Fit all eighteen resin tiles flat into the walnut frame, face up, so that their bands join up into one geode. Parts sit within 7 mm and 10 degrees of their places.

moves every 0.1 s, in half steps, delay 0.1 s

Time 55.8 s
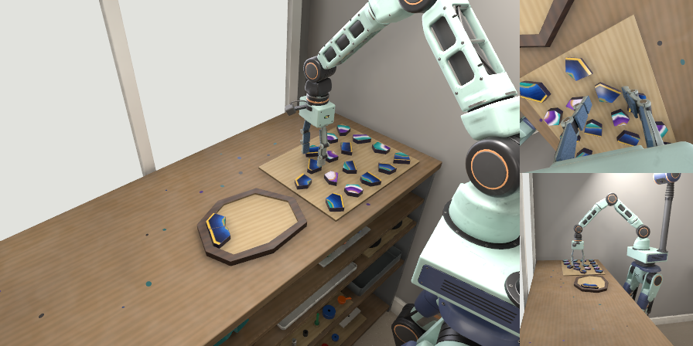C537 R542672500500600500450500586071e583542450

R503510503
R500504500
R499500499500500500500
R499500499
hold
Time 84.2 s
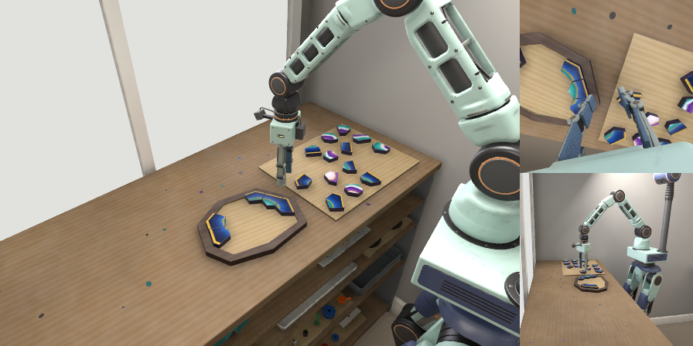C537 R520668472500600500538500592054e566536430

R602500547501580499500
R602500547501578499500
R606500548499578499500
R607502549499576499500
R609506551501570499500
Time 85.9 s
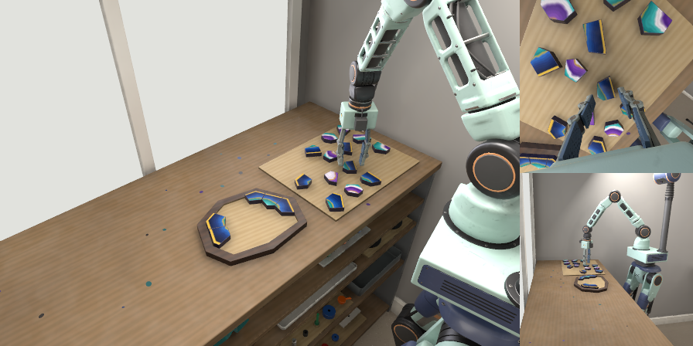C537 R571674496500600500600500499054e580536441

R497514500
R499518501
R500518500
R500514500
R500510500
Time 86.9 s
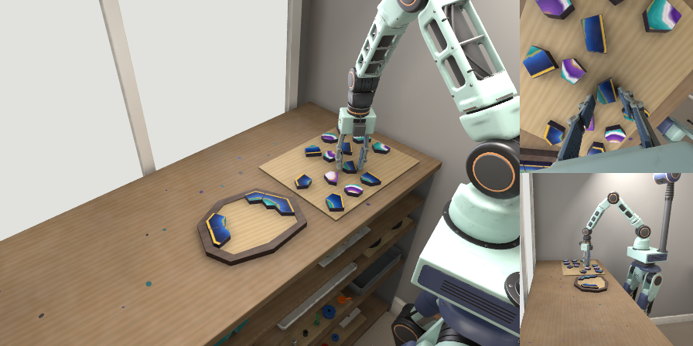C537 R570679496500600500600500499054e579539444

hold
hold
R500500500500500500492
hold
R499488499500498500500
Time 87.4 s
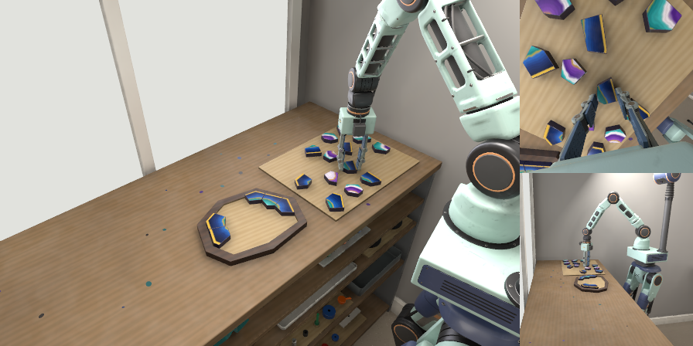C537 R570679496500600500600500499042e579539444

R499468499500496500504
R477454489500484500500
R441454472499462499500
R410466456499442499500
R394484449500430500500
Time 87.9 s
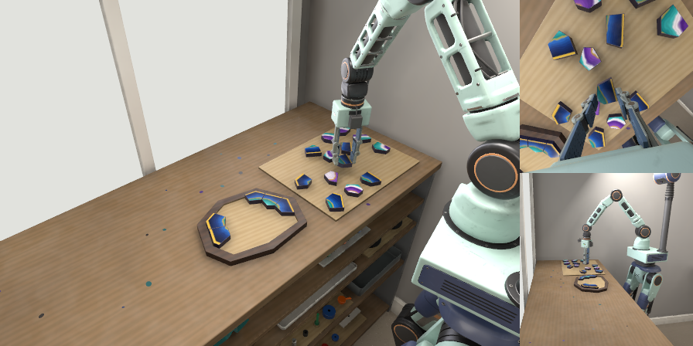C537 R562670492500600500598500519042e579534438

R392496448499424501500
R397500449499420501500
R400500452499420501500
R404500453499420501500
R405500454500422500500
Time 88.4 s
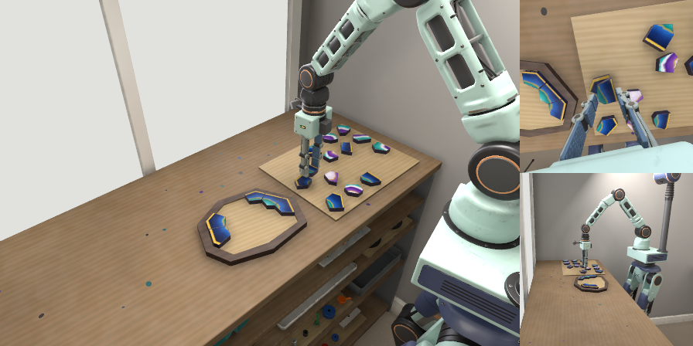C537 R534668478501600499560500580042e572534432

R405500454500422500500
R402500452499420501500
R398500450500420503500
R392502448500424503500
R390502448499428501500
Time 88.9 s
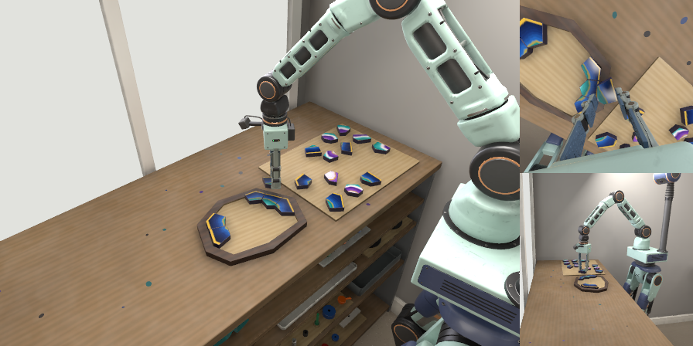C537 R507668465501600500490500599042e563539431

R400508452499442501500
R423514462501464501500
R453516477501482501500
R477512489
R494510497
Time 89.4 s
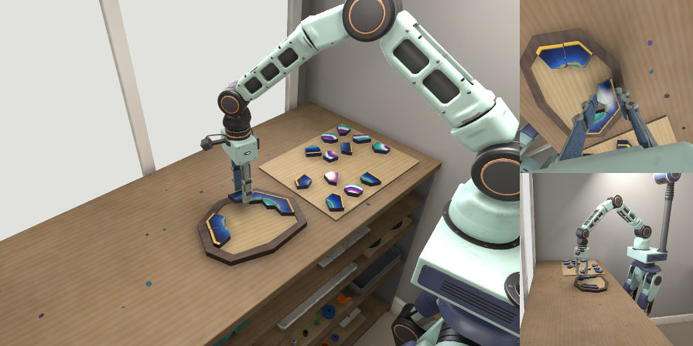C537 R486671455501600501453500588042e552548430

hold
hold
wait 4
R501500501
R500502503
R500506503
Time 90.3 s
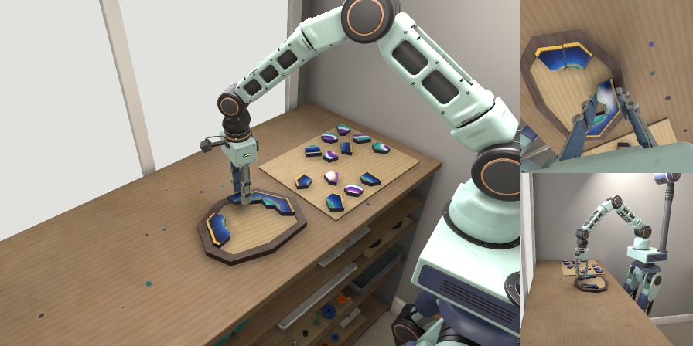C537 R486672455501600500454500589042e551549430

R499510501
R500512500
R500512500
R501510501
R501510501
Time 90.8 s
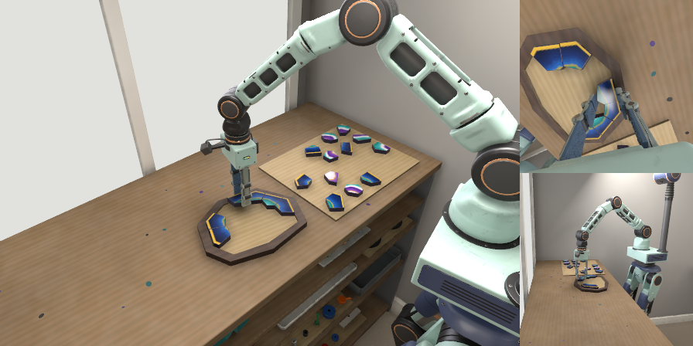C537 R486675455501600500454500589042e551550430

R500510503
R502510504
R502508504
hold
hold
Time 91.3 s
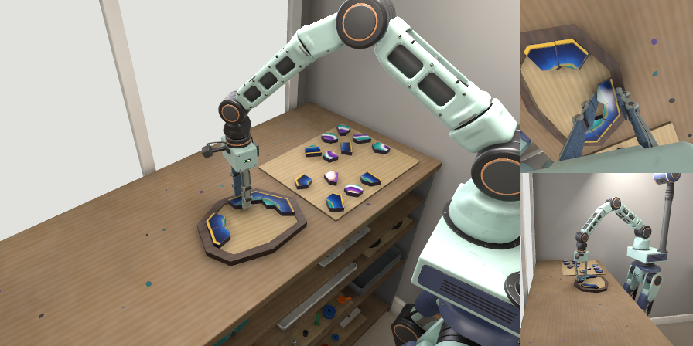C537 R487677456501600500454500589042e550552431

hold
R500500500500502500520
hold
hold
hold
hold
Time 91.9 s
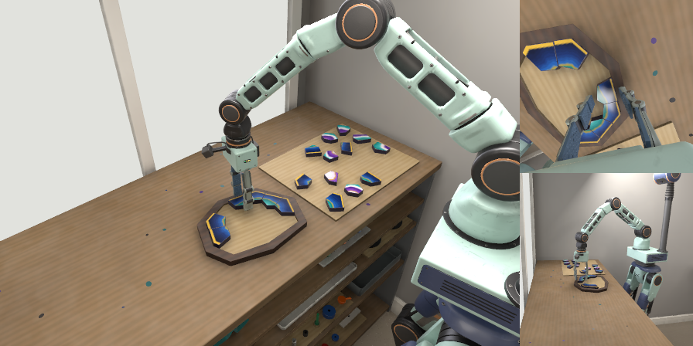C537 R487677456501600500455500589063e550552431

hold
R500492500
R503474500
R524460504500498500500
R561460511500494500500
R594470517500490500500
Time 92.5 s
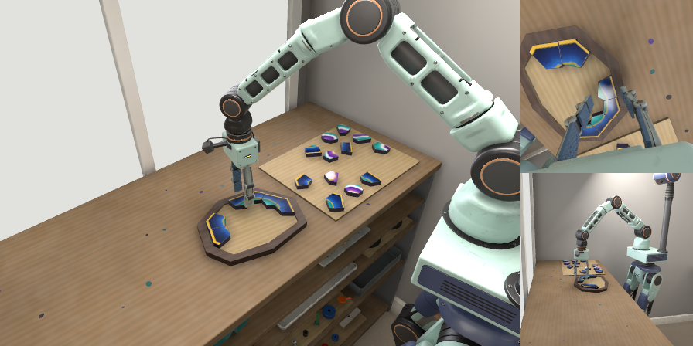C537 R488673456501600500454500589062e553548430

R614484520499488499500
R622494519499486499500
R622500519499486499500
R621500521499486499500
R621500521499486499500
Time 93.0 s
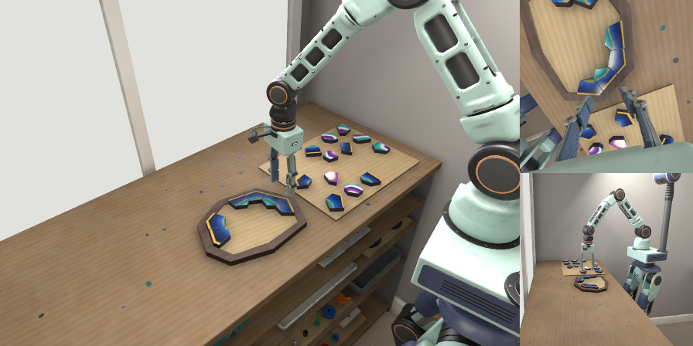C537 R518669461500600501444500583062e571534432

R621500521500484500500
R622500519500484500500
R619502519499486499500
R617506519500490497500
R602512517500492497500
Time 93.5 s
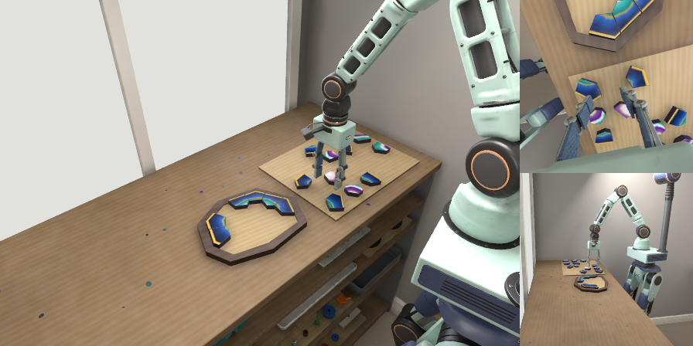C537 R551669467500600500433499574062e590527434

R575520511499494499500
R544524506
R518520504
R504510501501500499500
R500504500
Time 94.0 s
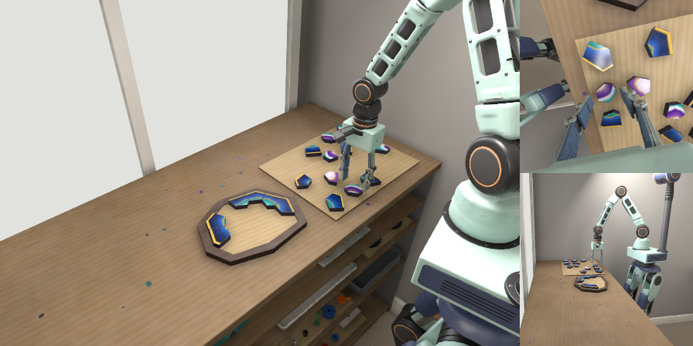C537 R568674470500600500430500571062e597527437

hold
hold
hold
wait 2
R499506501
R497514500
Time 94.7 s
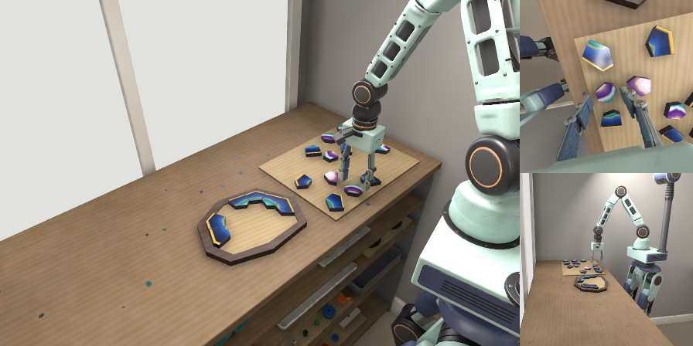C537 R568674470500600500430500571063e597527437

R499518499
R501516499500502500500
R501512499
R500508500
hold
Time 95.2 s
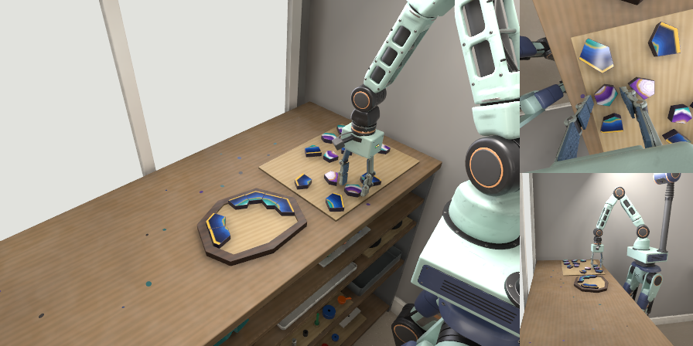C537 R568678470500600500430500572062e595529440

R500502500
hold
R500500500
R500500500500500500483
hold
hold
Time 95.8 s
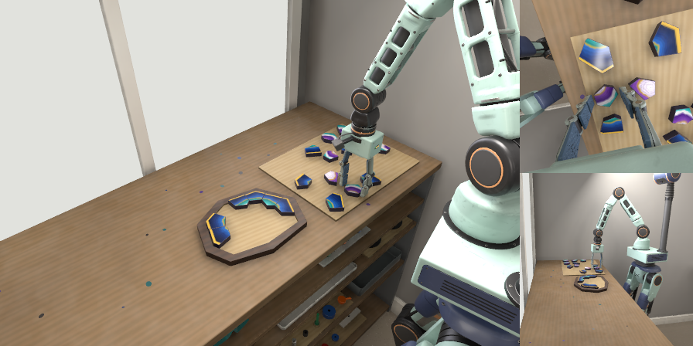C537 R568679470500600500430500572056e594530440

hold
hold
R500500500500500500493
R499496501500500500504
R497478500
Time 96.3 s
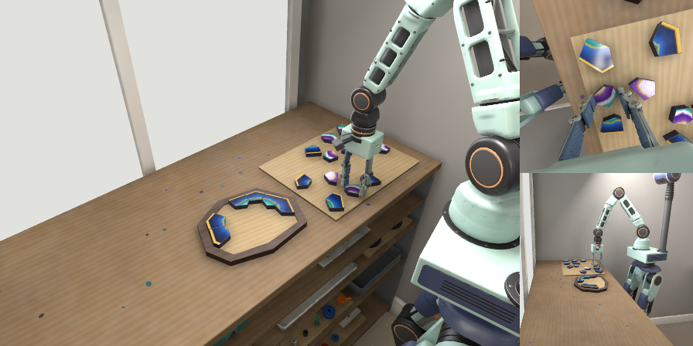C537 R568679470500600500430500572050e594530440

R491460497
R457454487500496500500
R419458478500494500500
R389474472499492499500
R379492468500492500500
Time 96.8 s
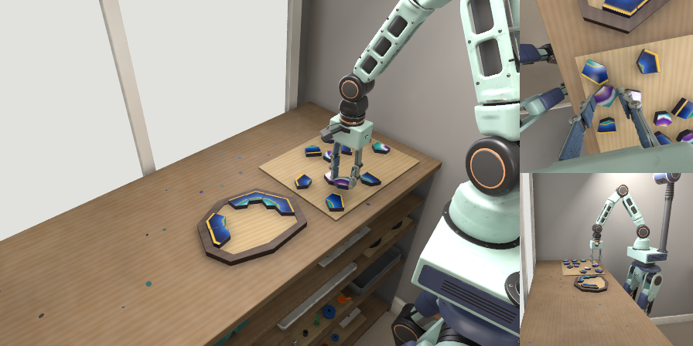C537 R556668466500600501428500570050e594526434

R376500468500492500500
R376500468501490501500
R376500468500490503500
R376502468499490501500
R379502468500492500500e430536492
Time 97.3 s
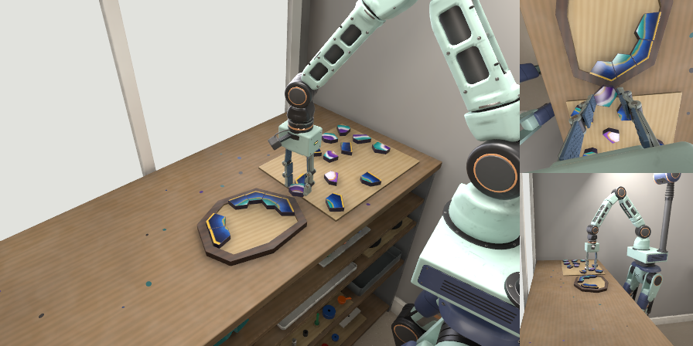C537 R522668457501600500422501563050e576531433

R382504468501494501500e432538488
R404510473500496503500e445536492
R436516483500496503500e459530497
R466516492
R487512499
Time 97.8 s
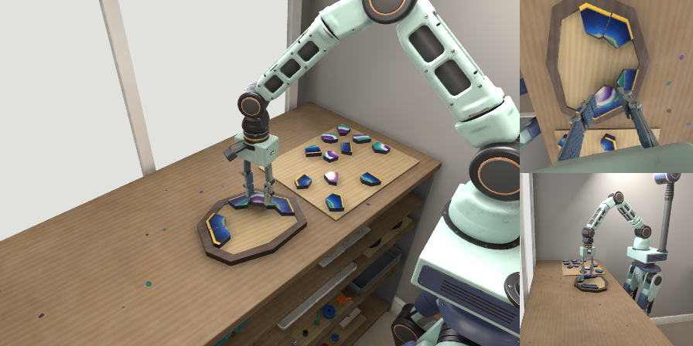C537 R497671450501600500419501559050e560541431

R497506500
hold
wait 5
R500502500
R499504501
R499508501
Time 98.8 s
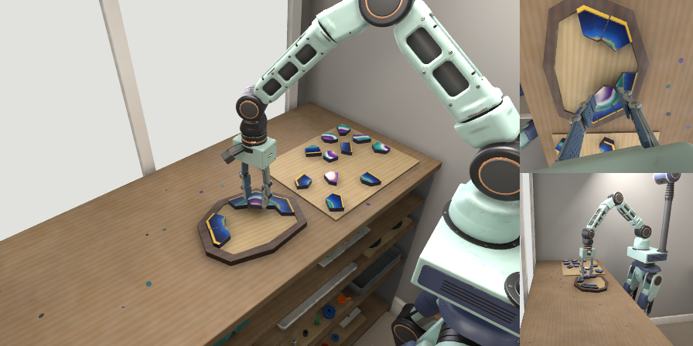C537 R497672450500600500419500559050e559543431

R499510501
R500510500
R500508500
R500510503
R500510506
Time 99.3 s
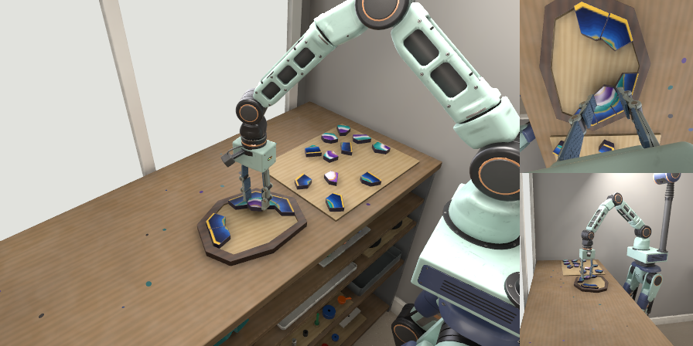C537 R496674450500600500419500559050e557544432

R499508507
hold
hold
R500502500500500500528
hold
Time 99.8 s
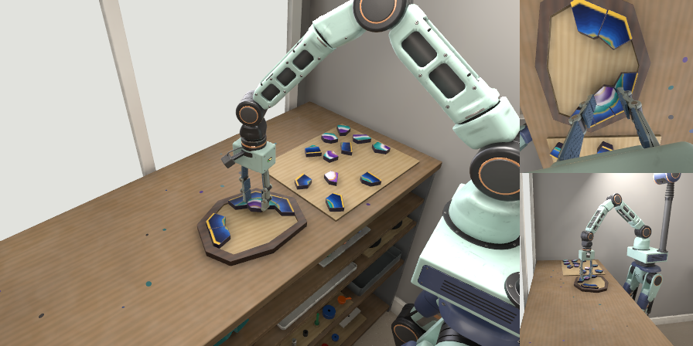C537 R496676451500600500419500559050e557545433

hold
hold
hold
hold
hold
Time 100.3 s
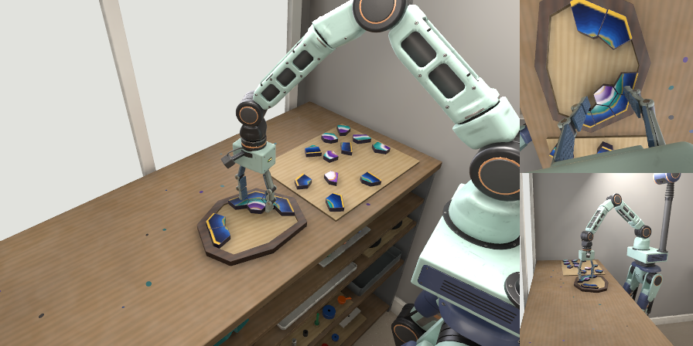C537 R496676451500600500419500559078e557545433

R503488500
R508470500500502500500
R535464503500518500500
R571472507500544500500
R592484507500564500500
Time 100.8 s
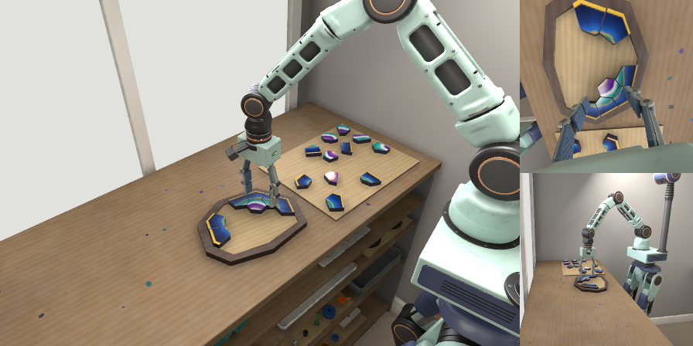C537 R501671452500600500426500567078e560541431

R594492506500572500500
R589498505500576497500
R588500506500578497500
R585500506499576499500
R585500506499576499500
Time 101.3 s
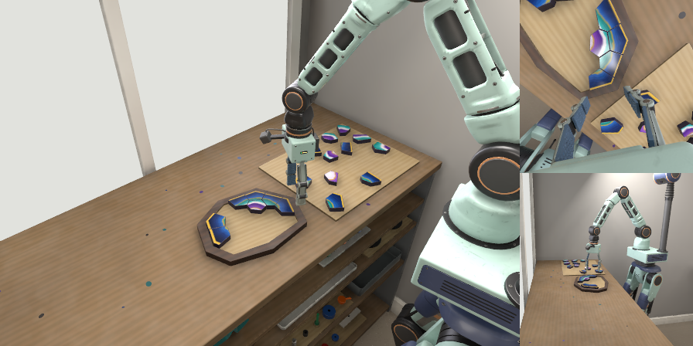C537 R526669454500600500485500599078e571530425

R591502506501574499500
R596506506501572499500
R586514505499558499500
R564522505499534499500
R537524505500516497500
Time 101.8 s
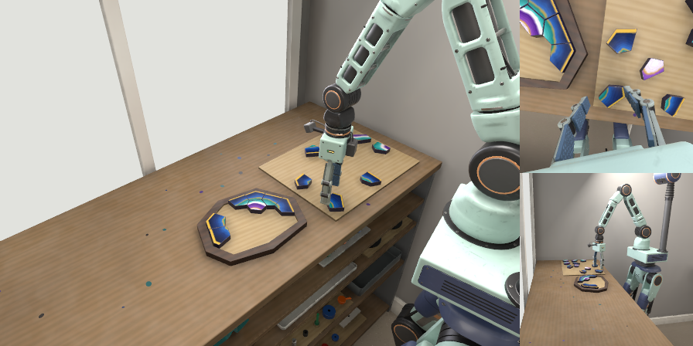C537 R550671455500600499545501589078e579525423

R516518501
R503510500500500500500
hold
hold
hold
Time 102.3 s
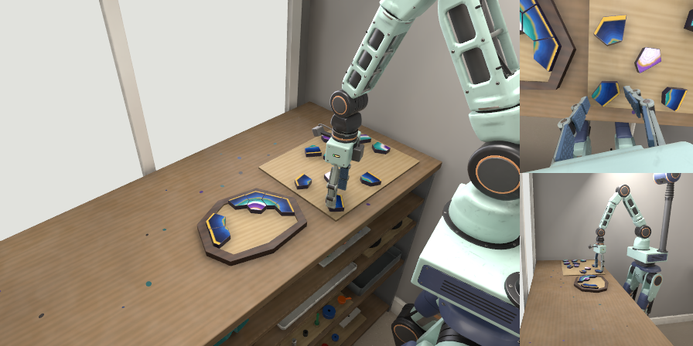C537 R553675456500600499549500587078e578526425

hold
R500500500
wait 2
R500506500
R499514499
R499518499
R499516499
R500512500
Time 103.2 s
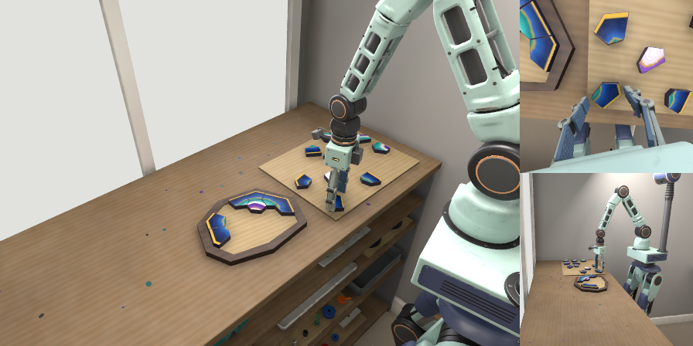C537 R553678456500600499549500587078e577528427

R500508500
hold
R500502500
hold
hold
R500500500500500500484
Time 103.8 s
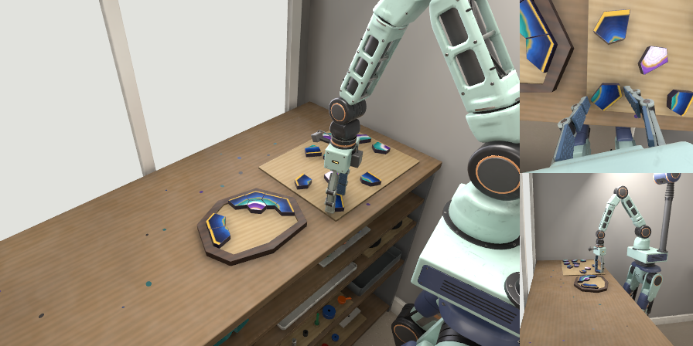C537 R553679456500600499549500587078e576529428

hold
hold
hold
R500500500500500500492
hold
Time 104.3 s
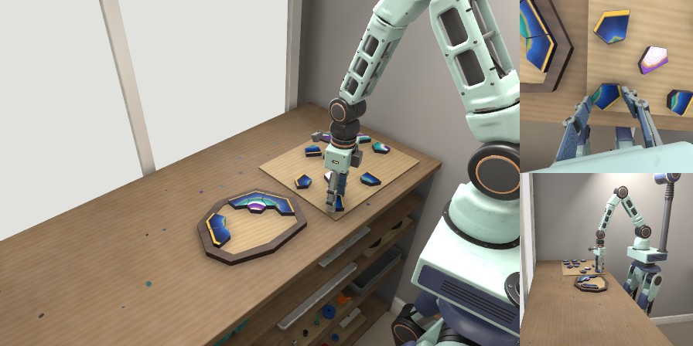C537 R553679456500600500549500587066e576529428

R500496500
R500480500500502500504
R493462496500506500500
R464454480500524500500
R431458465501544499500
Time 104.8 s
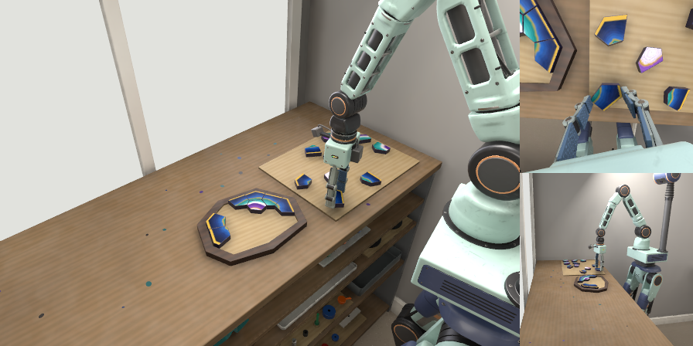C537 R551674455500600499553501585066e578527425

R407474453500562497500
R398490448500570500500
R395502445500570500500
R401506447500564500500
R421510458501544501500
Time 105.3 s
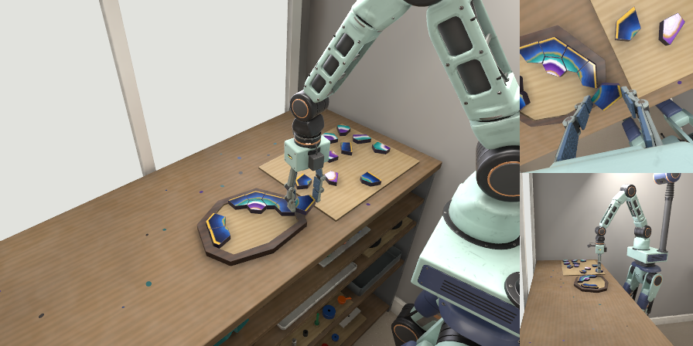C537 R526669441501600499591499542066e566527410

R444514472500522503500
R473514485500510503500
R490512496
hold
R500502500
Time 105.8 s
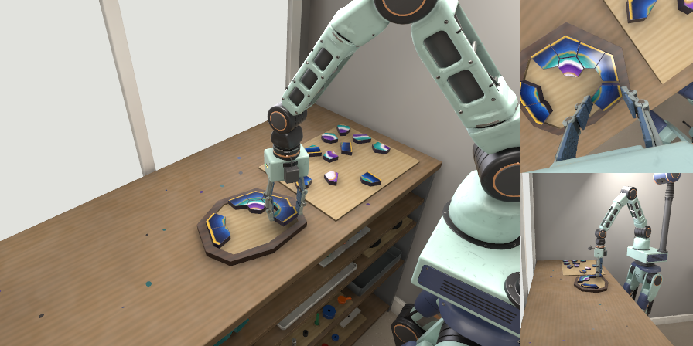C537 R515673436500600500597500526066e557532405

R500500500
hold
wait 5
R497504500
R497508500
R497510500
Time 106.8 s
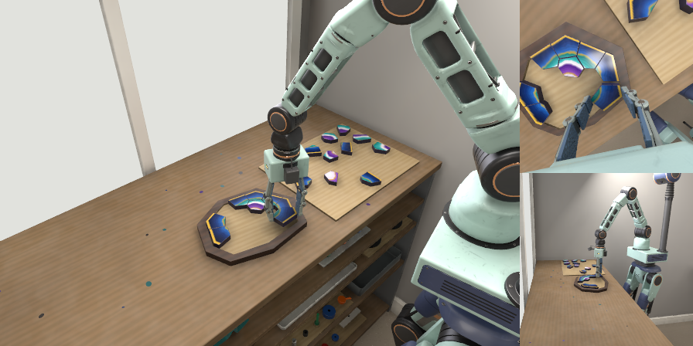C537 R515673436500600500597500526066e557532406

R500510500
R500510500
R501512501
R501512501
R503510500
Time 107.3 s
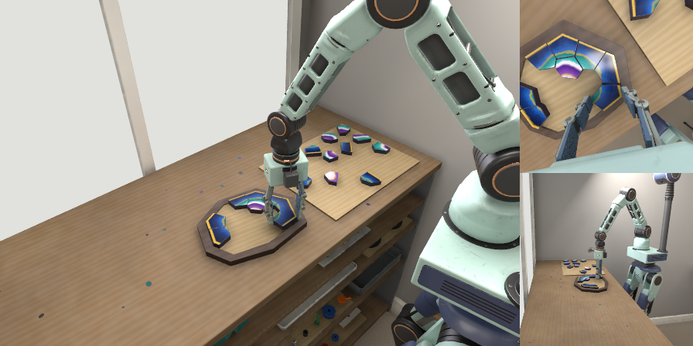C537 R515676436500600500597500526066e555534407

R504508501
R504508501
hold
hold
R500500500
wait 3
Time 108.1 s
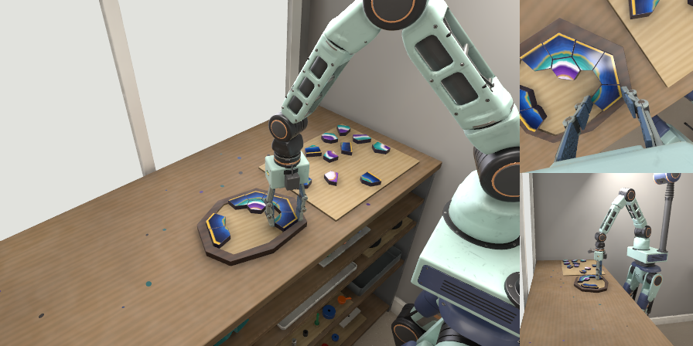C537 R516678436500600500597500526066e555535408

hold
hold
R500500500500500500510
R500500500500500500507
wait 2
R500492500
R500474500
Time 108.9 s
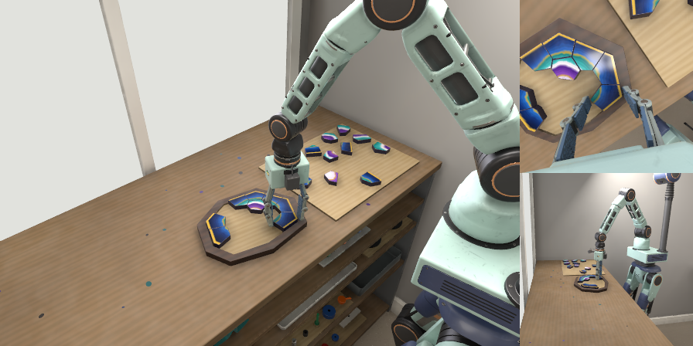C537 R516678436500600500597500526073e555535408

R510460515
R531456546500504500500
R550466575499508499500
R559482592499512499500
R562494597500512500500
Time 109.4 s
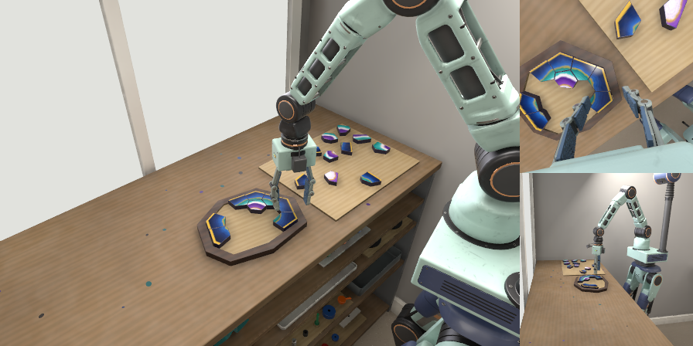C537 R522669445500600500597500523073e562530410

R565500600500512500500
R566500601500514500500
R566500601500514500500
R565500600501514499500
R565500600501516499500
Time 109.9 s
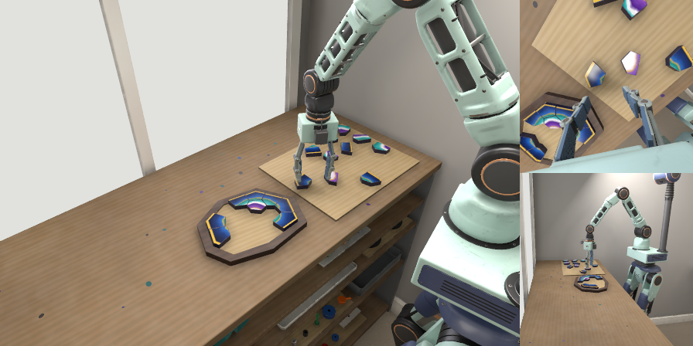C537 R539668473500600499599501511073e568531424

R565500600500516500500
R565502600500514500500
R565500603503514500500
R564500602503512500500
R565502597500512500500
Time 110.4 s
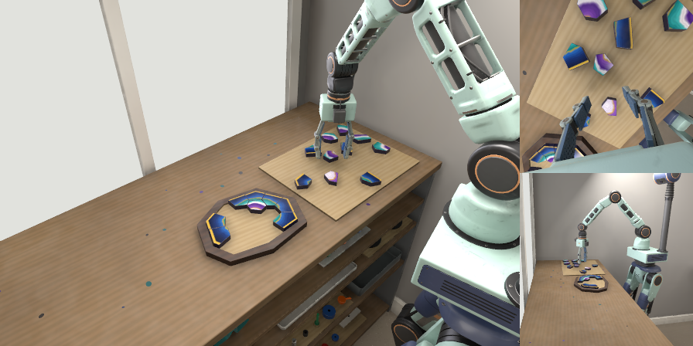C537 R557668500500600499600500497073e574538439

R563508596500510500500
R553514583503508500500
R538520561503506500500
R522522535
R509520514
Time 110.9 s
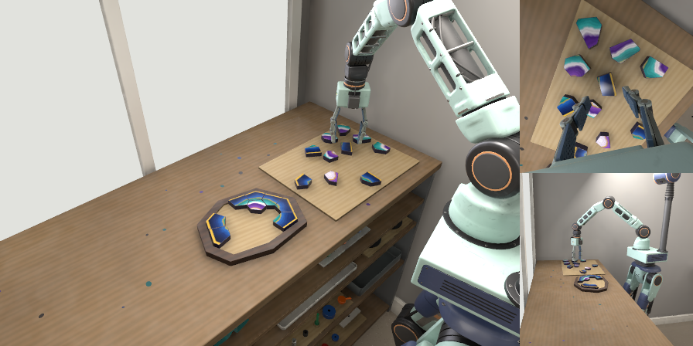C537 R572671523500600499599500489073e580549454

R502512504
R499504499
hold
hold
hold
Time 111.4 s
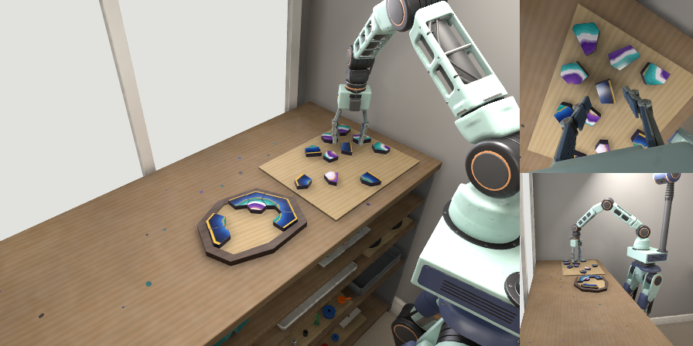C537 R573674525500600499599500489073e580551456

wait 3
R500506500
R499514501
R500518503
R501518501500498500500
R500514500
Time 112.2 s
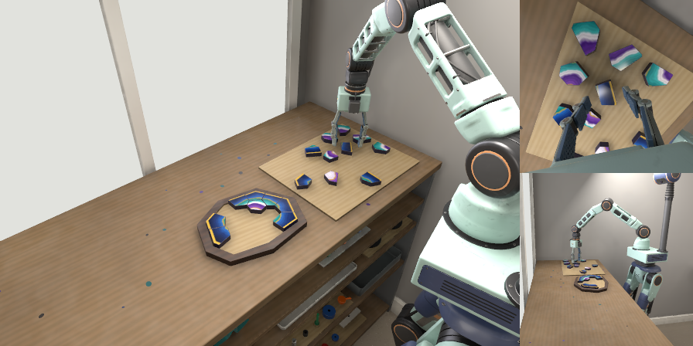C537 R573676525500600500599500489073e580552457

R499510499
hold
hold
hold
R500500500500500500460
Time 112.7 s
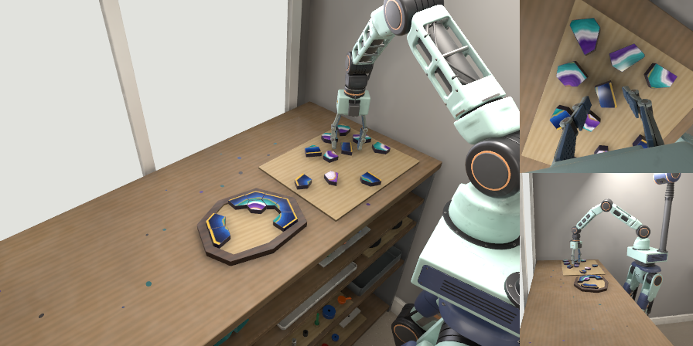C537 R573678525500600500599500490073e580553457

R500500500500500500460
R500500500500500500460
hold
hold
hold
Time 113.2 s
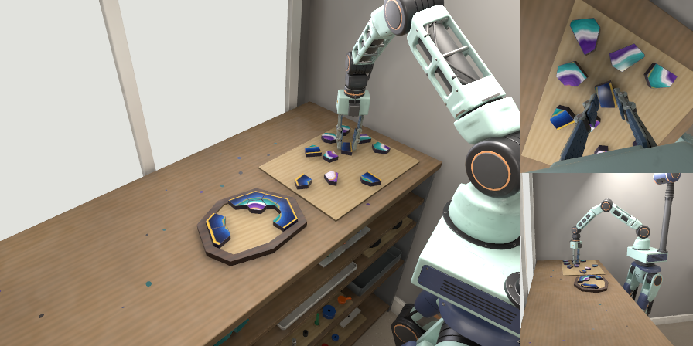C537 R573678525500600500599500490036e580553457

hold
R500500500500500500492
R500490500
R500472500
R490456482500504500504
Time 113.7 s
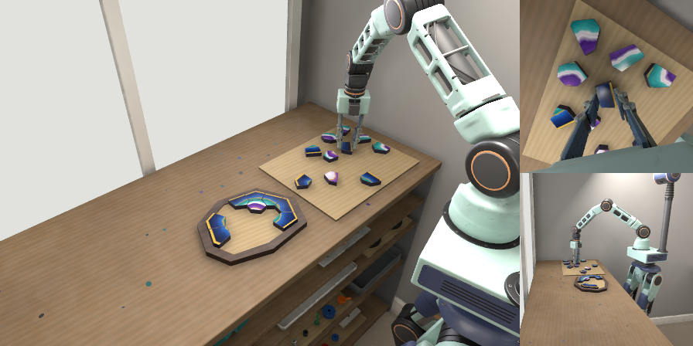C537 R573677525500600500599500489035e580553457

R468452453500510500500
R447464425500514500500
R437482410499516499500
R434494401499518499500
R432498400499520499500
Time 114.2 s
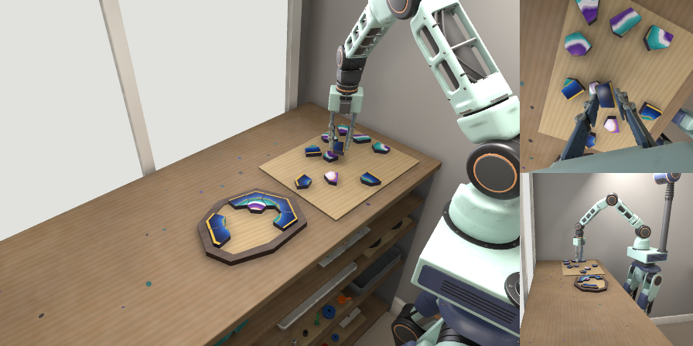C537 R561668508500600500598500478036e575542445

R432500400499522499500
R429500400500524500500
R429500400500524500500
R434500401497524500500
R432500403497524500500
